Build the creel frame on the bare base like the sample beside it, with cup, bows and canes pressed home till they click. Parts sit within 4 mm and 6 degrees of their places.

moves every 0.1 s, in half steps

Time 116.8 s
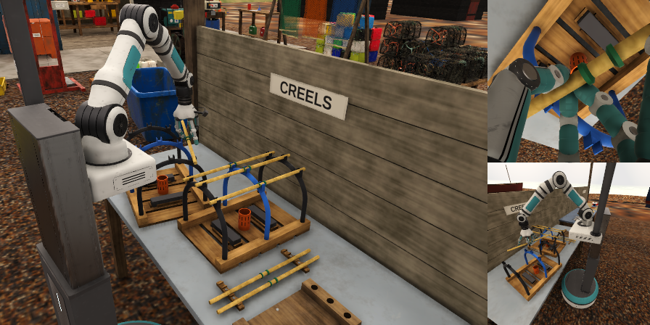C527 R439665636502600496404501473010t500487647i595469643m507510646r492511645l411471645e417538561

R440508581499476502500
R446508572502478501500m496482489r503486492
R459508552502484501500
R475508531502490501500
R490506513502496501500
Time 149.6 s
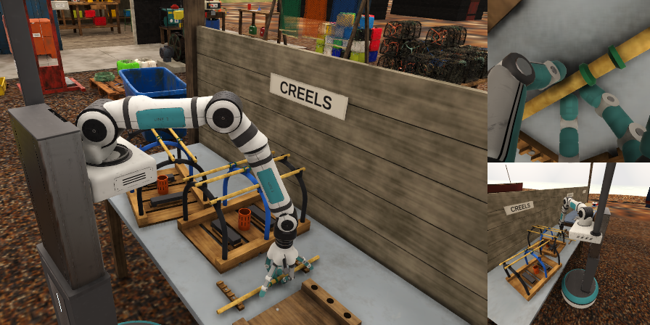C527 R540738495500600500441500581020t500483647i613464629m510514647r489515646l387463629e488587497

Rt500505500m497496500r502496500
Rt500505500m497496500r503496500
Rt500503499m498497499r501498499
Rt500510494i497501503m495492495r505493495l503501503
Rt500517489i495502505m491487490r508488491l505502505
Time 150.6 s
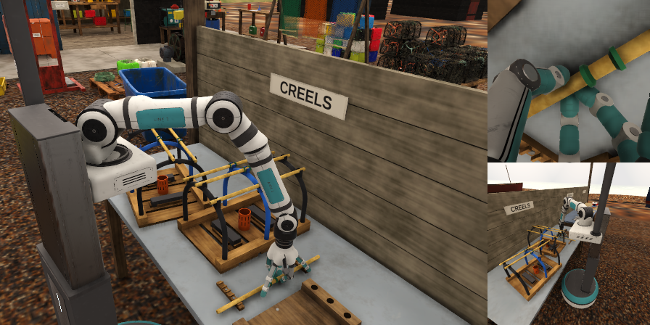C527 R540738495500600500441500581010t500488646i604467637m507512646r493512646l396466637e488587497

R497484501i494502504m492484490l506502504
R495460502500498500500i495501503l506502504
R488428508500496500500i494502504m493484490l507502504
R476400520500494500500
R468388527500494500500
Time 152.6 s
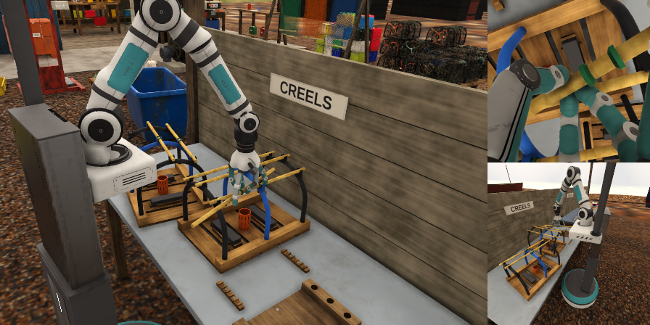C527 R503666527500600499418501558010t500487647i589471645m507511646r492511646l411471645e443523511

R446480544500488500500
R452484540500488500500
R447484546502486501500
R427484562501480503500
R409486576499476502500
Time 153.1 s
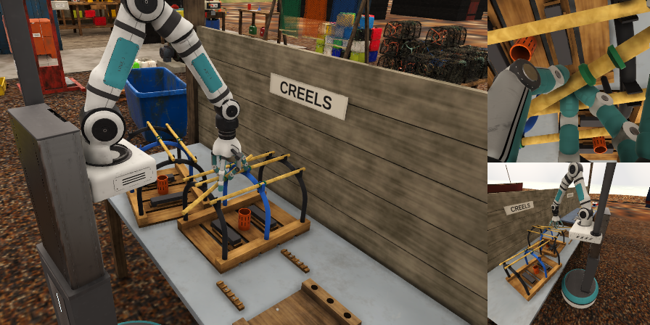C527 R487661542501600498411501545010t500487647i589471645m507511646r492511646l411471645e431518515

R402488583500476500500m495483489r504485492
R398492586500476500500
R398496586499474502500
R398498586501474503500
R399498589501474503500
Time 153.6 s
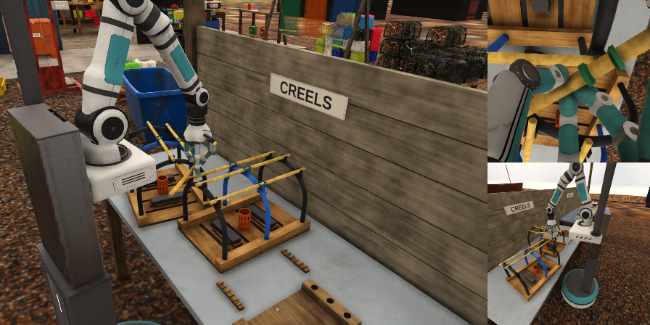C527 R459660566502600497403502523010t500487647i589471645m507510646r492510645l411471645e419516521

R399498589501474503500t500520487m496484491r504487493
R399498589501474503500
R400498587501474503500
R404498584501476503500
R411498577499478502500
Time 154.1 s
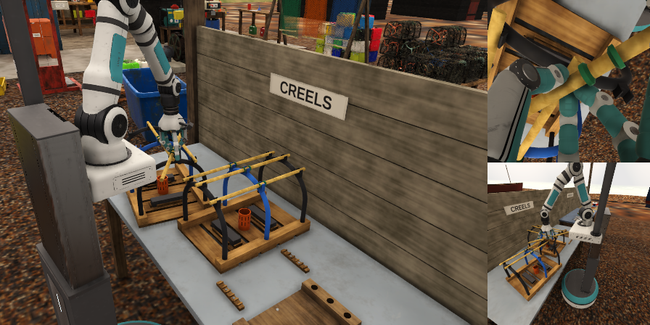C527 R431660591502600497400502498010t500486647i589471645m507510646r492510645l411471645e411518532

R426500563499482502500
R440500552501484503500
R453498542502486501500t500521486m496484491r503487493
R450498543502486501500
R434500556501484503500
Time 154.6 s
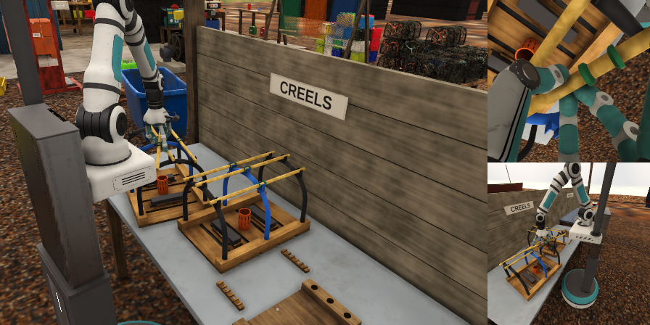C527 R414660606502600496402502482010t500487647i589471645m507510646r492510645l411471645e405521540

R420506567499482502500
R418510571499480502500
R426512563499480502500
R442512547500484500500
R452514538502488501500
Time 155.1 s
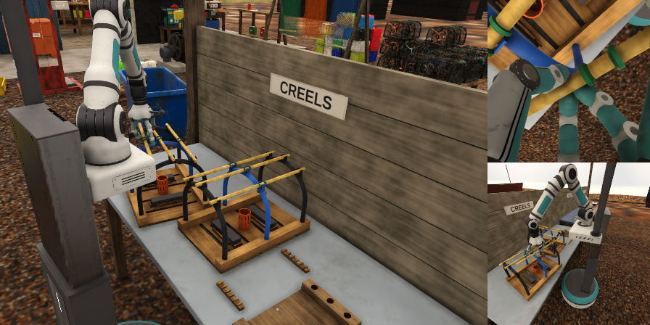C527 R393663624503600495406501465010t500487647i589471645m507510646r492510645l411471645e397529553

R452516540501488503500
R454520539501488503500
R462520531502490501500m497484491r502487493
R475514517500494500500
R491506505
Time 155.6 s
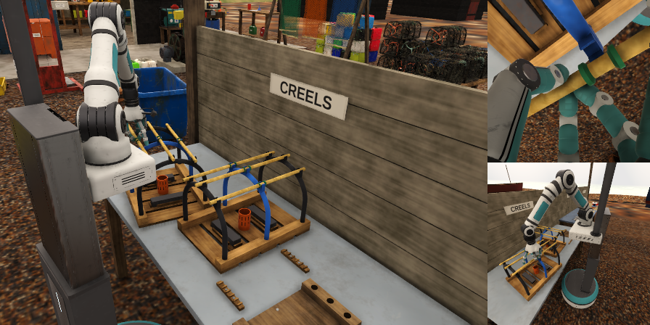C527 R382669633502600495410500456010t500486647i589471645m507510646r492510645l411471645e392537561

R498498499502500501500
hold
hold
Rt500522485m498484491r501487494
R502498496
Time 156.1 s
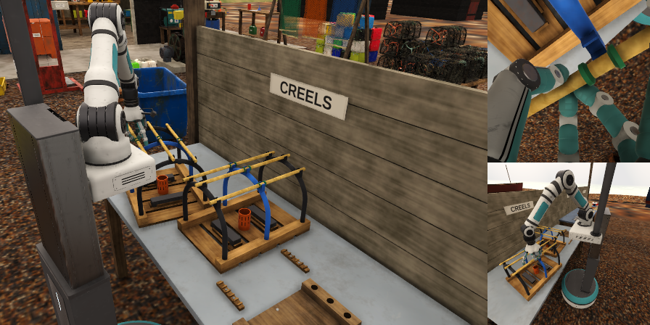C527 R382669634502600496410500456010t500487647i589471645m508510646r492510645l411471645e392537561

R502498495
R502498495
R502498496
hold
hold
R503504499504502502500
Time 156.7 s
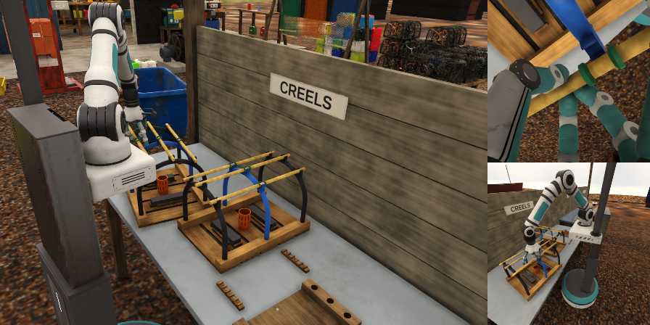C527 R383669633502600496410500456010t500487647i589471645m508510646r492510645l411471645e392537561

R505512498505502502500
R503516497504502502500
R501518498
R499516497
R499514497
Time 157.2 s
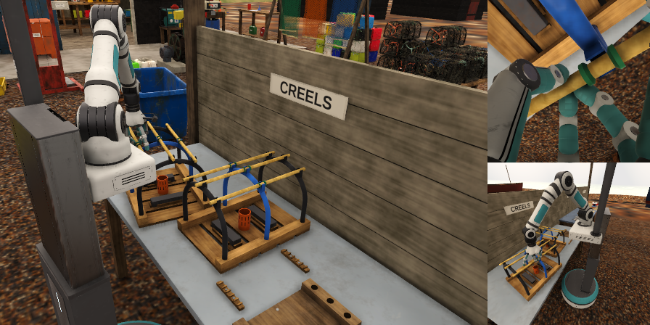C527 R383674634501600498409500458010t500487647i589471645m508510646r492510645l411471645e392538563

R500512496
R502508496t500523484m499484492r500487494
hold
R499500497
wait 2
Rt500517489m499488494r502492496
Rt500506497m500496499r500497499
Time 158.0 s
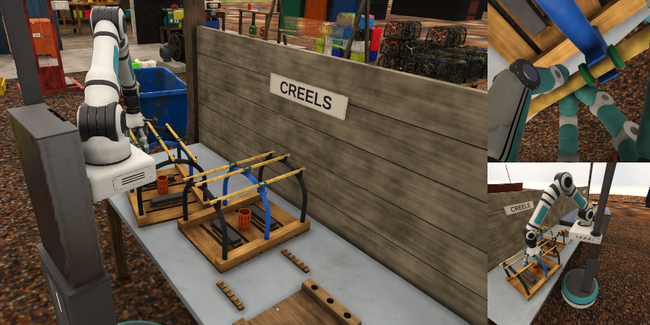C527 R383676634501600498409500458010t500487647i589471645m508510646r492511646l411471645e392539564

Rt500499500m501500500r499500500
Rm501500500r499500500
Rm501501500r499501500
Rt500500499
Rt500497499i502500499m502503500r498503500l498500499
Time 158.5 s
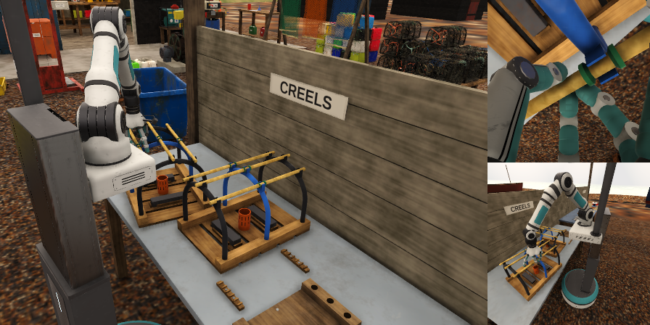C527 R383676634501600498409500458014t500484647i589471645m509512647r491512646l411471645e392540564

Rt500495499i509497496m504504499r496505500l491497495
Ri515495491m503504500l484495491
Rt500498500i513496492r498502501l484495490
R502494496i512496491r500500501l487496491
R502484496502500501500i509497494l492497493
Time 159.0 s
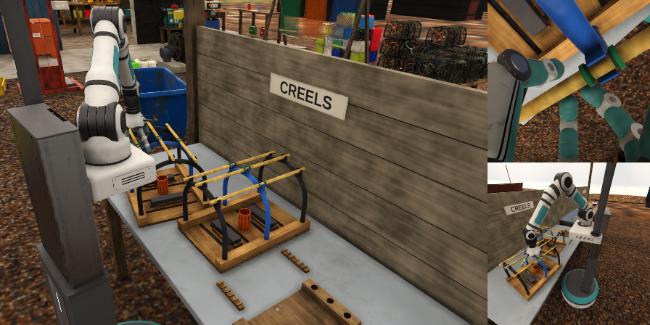C527 R383676634501600498409500458024t500480646i604466636m512516646r488516647l393465634e392539564

R499476497502498501500i507498495l495498495
R499472497i505499496l497499497
R500472496
R502482496502500501500
Ri502499498
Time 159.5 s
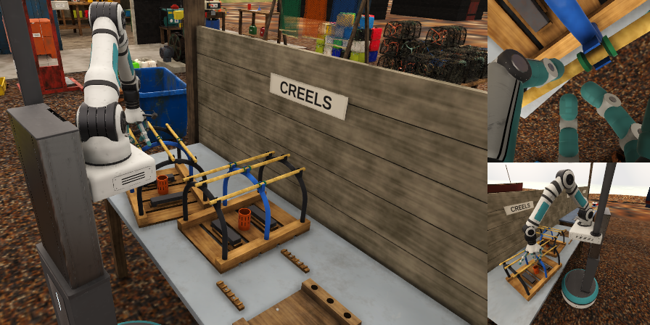C527 R383670633500600500410500457024t500480646i611464631m512516646r488516647l388463630e393536561

hold
hold
Rt500503500m498498500r502497500
R499496497t500505500m497497500r503496500
Rm497496500r503496500
Rt500505500m497496500r503496500
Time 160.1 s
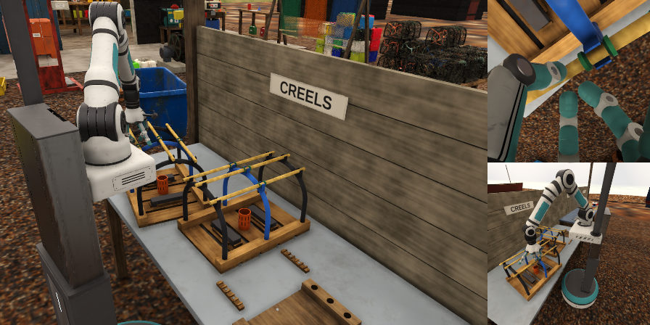C527 R383670634500600500410500457016t500484647i613463629m510514647r491513647l388463629e393536561

Rt500505500m497496500r503496500
Rt500505500m497496500r504495500
Rt500505500m497496500r504495500
Rt500505500m497496500r504494501
Rt500505500m496495500r505494501
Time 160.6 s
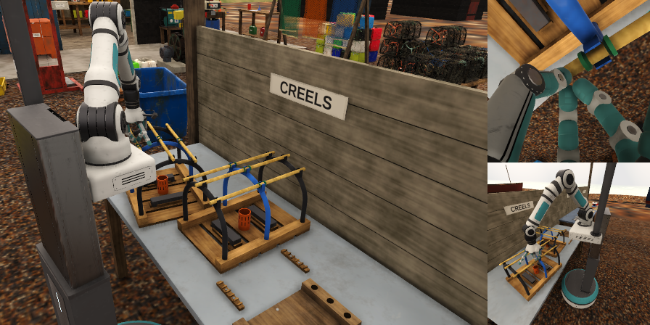C527 R383670634500600500410500457004t500491647i613463629m507508648r494507649l388463629e393536561

Rt500505500m495494501
R499502497t500509495i499500501m492491494r510489494l501501501
R500508500t500523483i497501503m484481482r518477483l505502504
R500514500t500518488i492502507m487486487r515483488l506502505
R501518498t500512493i492502507m490491492r511488492l506502505
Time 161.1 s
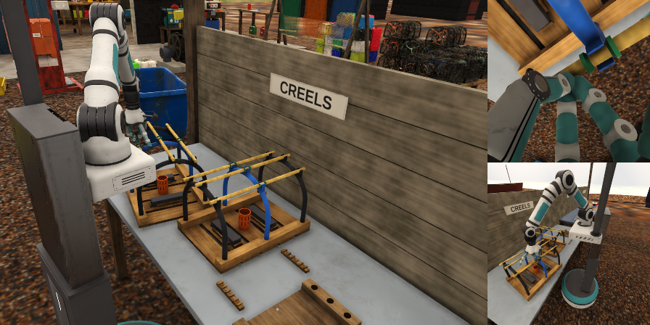C527 R383671634500600500410500457000t500496646i610464632m506504648r495504650l392465633e392537562

R502522496t500504497i492503506m494496496r507494495l506502505
R502528496t500502498i493503505m496499498r506496497l506502505
R503530497i498501501r505498498l506502504
R505530498i498501501r506498497l506502504
Rt500506497i500500499m494499499r507495496l501500500
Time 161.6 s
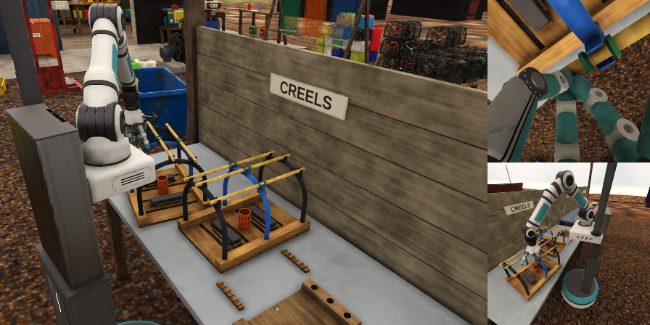C527 R382672634500600500410500457000t500493647i600468639m507503646r495503650l401468640e392538563

Ri503499498l496499497
Rt500507497i505498496m494498499l494498496
R506518496t500504497i505498497m496500499r506497497l494498496
R506498496t500492500i506498496m503510501r498508501l494498495
R506474496t500478501i507498494m511521502r490518499l493497494
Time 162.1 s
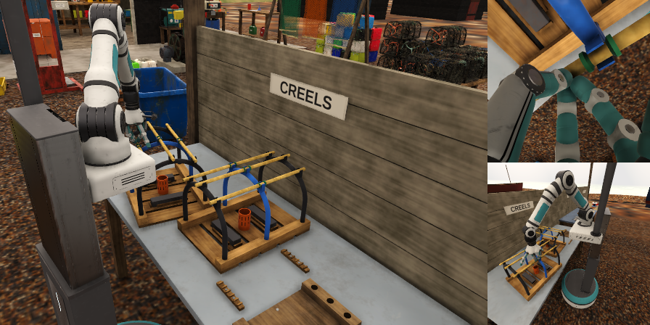C527 R383671634500600499410500457004t500489646i608465634m508507647r495505650l393465634e392537562

R504444495t500476501i506498495m511521501r489519496l493498494
R502428495t500483500m510516500r487520498
R500428496r491513498
R499440497
R499454497
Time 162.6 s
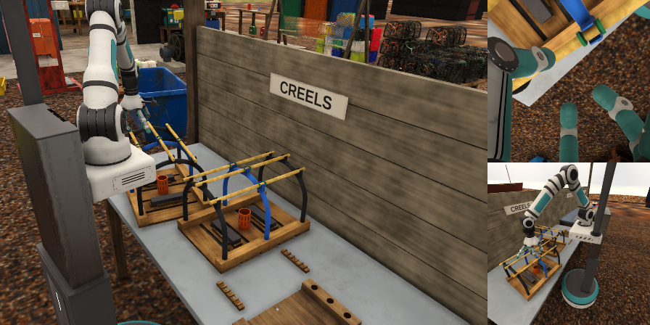C527 R383654634500600500410500457049t500468647i613463629m519526647r481526646l388464629e393530554

R501472498r499501500
R501488498
hold
hold
hold
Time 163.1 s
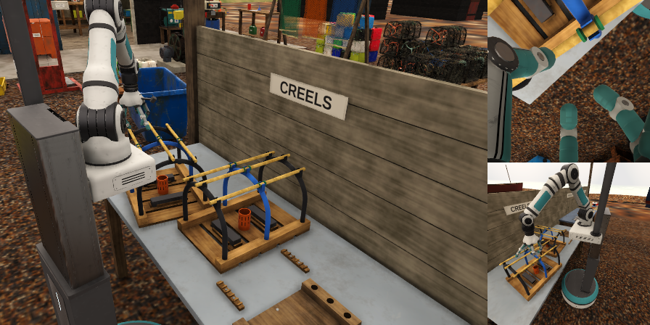C527 R383652634500600500410500457050t500467647i613463629m519527647r481527646l387464629e394528552

hold
hold
hold
hold
hold
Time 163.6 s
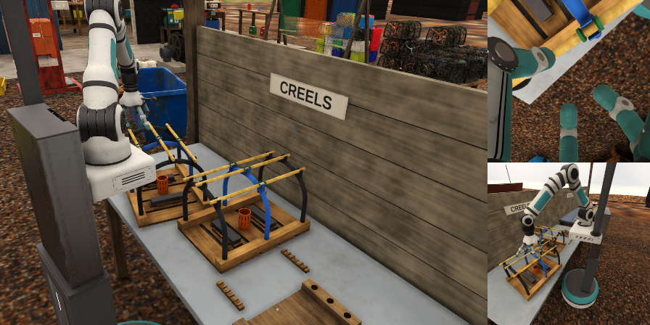C527 R383652634500600500410500457050t500467647i613463629m519527647r481527646l387464629e394528552

done
